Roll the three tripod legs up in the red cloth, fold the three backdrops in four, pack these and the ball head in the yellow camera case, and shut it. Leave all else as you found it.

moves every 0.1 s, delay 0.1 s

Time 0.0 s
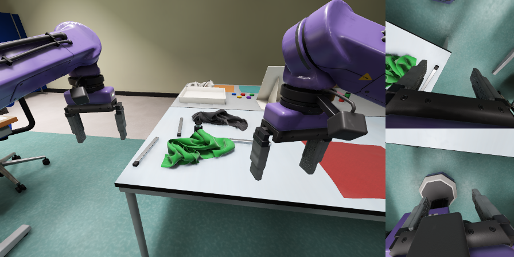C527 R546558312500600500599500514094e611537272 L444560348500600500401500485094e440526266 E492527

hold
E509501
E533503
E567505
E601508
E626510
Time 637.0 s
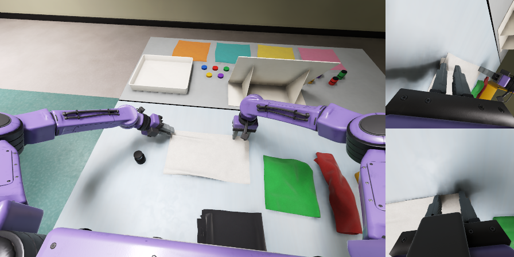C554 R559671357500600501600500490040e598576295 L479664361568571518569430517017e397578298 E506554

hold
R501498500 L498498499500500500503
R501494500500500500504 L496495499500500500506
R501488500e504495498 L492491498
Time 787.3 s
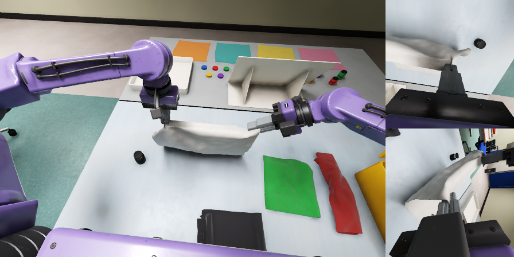C554 R548611326419558511445420524006e635566250 L482611334501600501401501510003e405553300 E506554

R497517470499495498500 L497518470493500501500
R497518470499495498500 L497517470493500501500e494507498
R497517470499495498500 L497517470492500501500e495508499
R497517471499495498500 L497517470492500501500e494509499
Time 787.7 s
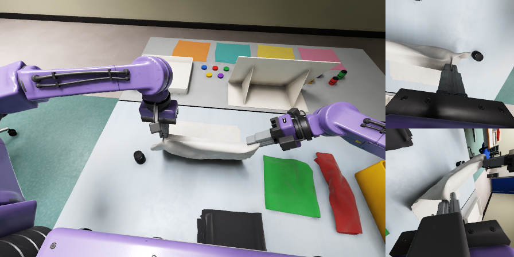C554 R547617317420560506442421521006e636568246 L481617324500600493401500510003e403554300 E506554

R497517470499495498500 L497517470492500501500
R497517470499495498500 L497517470492500501500
R497517470499495498500 L497517470492500501500
R497517470499495499500 L497517470493500501500
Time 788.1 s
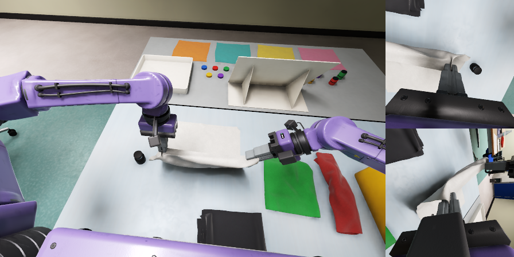C554 R546623307421562501440423519006e638571241 L480623314499599484401500510003e401557299 E506554

R497517470499495499500 L497517471493500501500e494509499
R497517470499495499500 L497517471492500501500e495511500
R497516470499496498500 L497517470492500501500
R497516471499496498500 L497516470492500501500
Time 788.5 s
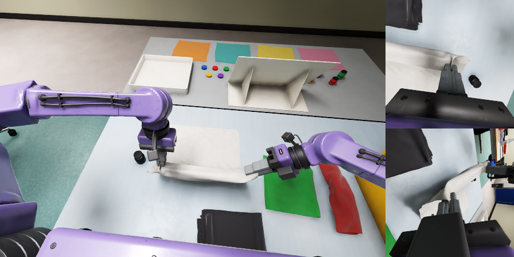C554 R545628298422563496438423516006e638573236 L479628305498597476401500510003e400560299 E506554

R497515472499497499500 L497515472493500500500
R497513475499497499500 L497513475493500500500
R498510481499497499500 L498510482495500500500
R499507487 L498507487496500501500
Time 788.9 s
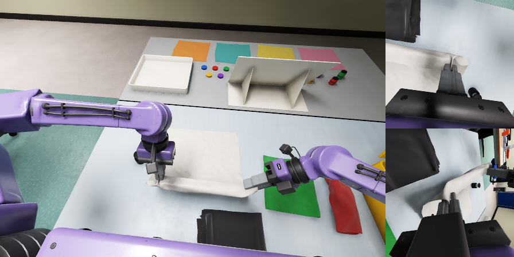C554 R544633289423564493436424515006e638576231 L478633296497595469401501510003e399562299 E506554

R500504493
hold
L500500499
hold
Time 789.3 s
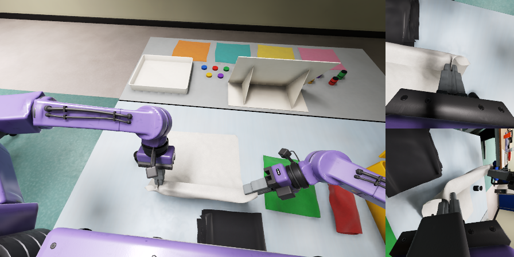C554 R544634286424564492435425514006e638577229 L478634293497594466401500510003e399563299 E506554

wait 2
R500498503 L500499503
R500497506 L500497506501500500500
R501495513501501500500 L500495513503500499500e500499499
R502494519 L501494520505500499500e498500499
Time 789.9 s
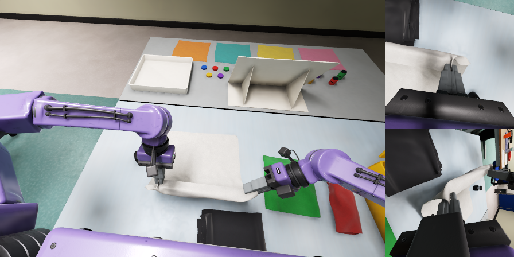C554 R544634287424564492435425514006e638576230 L478634294497594467401500510003e399563299 E506554

R502493526502502499500 L501493527506500499500
R502493530502502499500 L501493531507499500500
R503494532502503499500 L502494534507500500500
R503495533502503499500 L502495534508500500500
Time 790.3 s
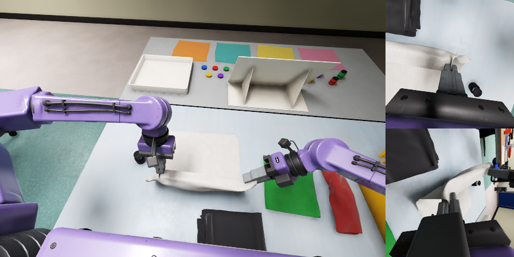C554 R544632295424565494435425514006e638574236 L479632303498596473401500510003e400562299 E506554

R504496533502503499500 L502497534508500499500e505500503
R503498533503503499500e496495522 L502498533508500499500e504502503
R503500533e496497521 L502500533507500499500e504505504
R503502533502503499500e495497522 L503502533507500499500
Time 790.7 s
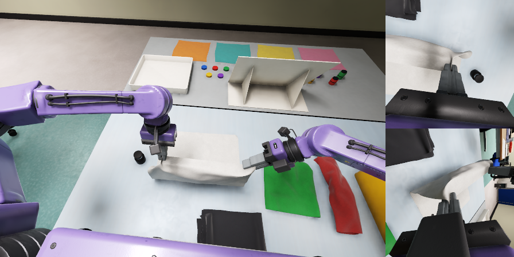C554 R545631306425566498435426514006e637571243 L479631314498598481401500510003e401561300 E506554

R504505533502503499500 L503506533507500499500
R504507533502503499500 L503508533507500499500
R504511532502503498500 L503511532507500500500
R504512532502503498500 L503513532507500500500
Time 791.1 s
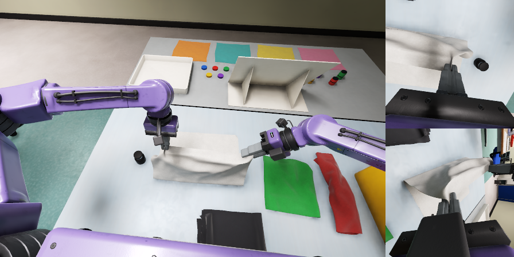C554 R547632317425566501435426515006e635570251 L480633325499599488401501510003e403563302 E506554

R503514531502503498500 L503515531507500500500e507509506
R503515531502503499500 L503516531507500499500e507513506
R503516530503503499500 L503517530506500499500
R503516530503503499500 L503517530506500499500
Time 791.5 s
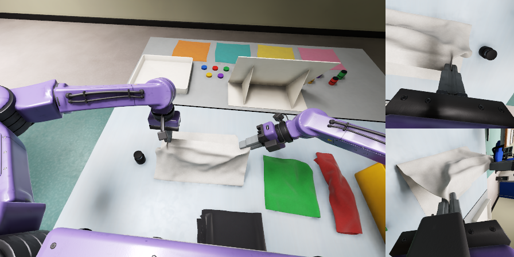C554 R548637327426568505434427515006e632570259 L481637335500600496401500510003e406565304 E506554

R503516529502503498500 L503518529506500499500
R504517528502503498500 L503518528506500499500
R504517528 L503520527506500499500
R503519527502503499500 L503520527506500499500e510514506
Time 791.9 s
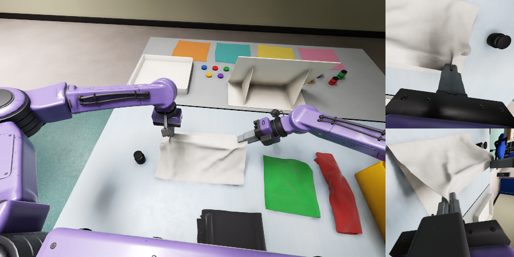C554 R549642336428569508433427516006e629571265 L482643344500600502401500510003e409569306 E506554

R503520527 L502522527506500499500e508516505
R503521526502503499500 L502523526506499500500
R503522524 L502524524506500500500
R502522522502503499500 L502525523506500500500
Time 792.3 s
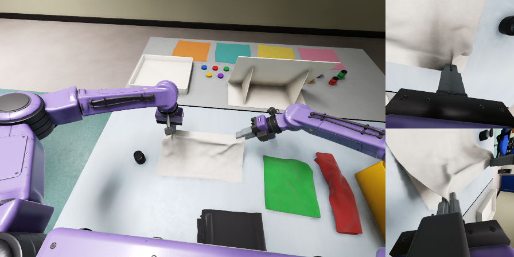C554 R550649345428569511433428516006e625574272 L483650353501600508401500510003e412573308 E506554

R502523520502503498500 L502526520506500499500
R502524519502503498500 L502527519505500499500
R502523516502503498500 L502526515505500499500e507515502
R502521514502502498500 L502524513504500499500e506516501
